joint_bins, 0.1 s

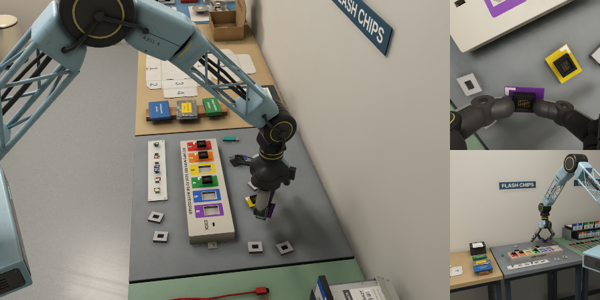R joints 9 41 -2 96 2 43 -53, 759 -123 63, 1 0 -100, 76 66 1, 22, tips 0 -25 158, 30 111 168, 0 20 160, -30 112 168. Torso joints 512. Camera 258 -768 899, 39 68 -62, 87 -49 1

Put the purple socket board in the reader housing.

121 123 122 138 135 125 152 12 128 128 128 128 128 128 128 128 128 128 129 127 128
